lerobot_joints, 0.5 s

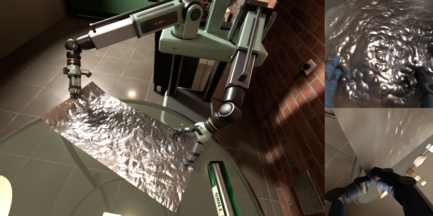R joints 64 75 196 55 -72 -135, 501 -657 53, 77 20 -60, 29 73 61, 0, tips 0 -15 144, 12 -4 145, -12 3 145. L joints -14 74 159 39 -53 18, 659 -110 17, 28 -58 -76, -92 -39 -4, 126, tips 0 74 146, 12 -74 147, -12 -74 147. Torso joints 568. Camera 975 -194 625, -65 -3 -76, -14 99 8
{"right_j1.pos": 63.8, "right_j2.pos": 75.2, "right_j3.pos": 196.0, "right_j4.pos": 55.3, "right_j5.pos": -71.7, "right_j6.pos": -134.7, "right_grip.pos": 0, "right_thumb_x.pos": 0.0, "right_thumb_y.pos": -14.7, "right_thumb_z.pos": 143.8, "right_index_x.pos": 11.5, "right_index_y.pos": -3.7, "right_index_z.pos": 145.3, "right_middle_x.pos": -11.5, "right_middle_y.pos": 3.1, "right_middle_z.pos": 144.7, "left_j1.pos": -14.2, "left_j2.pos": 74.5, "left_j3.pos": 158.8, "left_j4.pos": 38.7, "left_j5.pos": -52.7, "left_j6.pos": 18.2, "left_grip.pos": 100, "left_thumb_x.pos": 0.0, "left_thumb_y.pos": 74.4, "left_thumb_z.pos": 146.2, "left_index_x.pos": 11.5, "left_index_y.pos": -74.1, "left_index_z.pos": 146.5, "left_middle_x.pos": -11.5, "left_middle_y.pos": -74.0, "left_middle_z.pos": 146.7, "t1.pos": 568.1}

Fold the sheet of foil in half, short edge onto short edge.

{"right_j1.pos": 57.8, "right_j2.pos": 83.1, "right_j3.pos": 131.4, "right_j4.pos": 43.3, "right_j5.pos": -64.7, "right_j6.pos": -122.1, "right_grip.pos": 0, "right_thumb_x.pos": 0.0, "right_thumb_y.pos": -13.6, "right_thumb_z.pos": 143.8, "right_index_x.pos": 11.5, "right_index_y.pos": -4.4, "right_index_z.pos": 144.5, "right_middle_x.pos": -11.5, "right_middle_y.pos": 2.9, "right_middle_z.pos": 144.7, "left_j1.pos": -14.4, "left_j2.pos": 74.1, "left_j3.pos": 159.0, "left_j4.pos": 38.3, "left_j5.pos": -51.8, "left_j6.pos": 17.9, "left_grip.pos": 92, "left_thumb_x.pos": 0.0, "left_thumb_y.pos": 70.4, "left_thumb_z.pos": 147.3, "left_index_x.pos": 11.5, "left_index_y.pos": -74.1, "left_index_z.pos": 146.5, "left_middle_x.pos": -11.5, "left_middle_y.pos": -71.9, "left_middle_z.pos": 148.0, "t1.pos": 567.7}
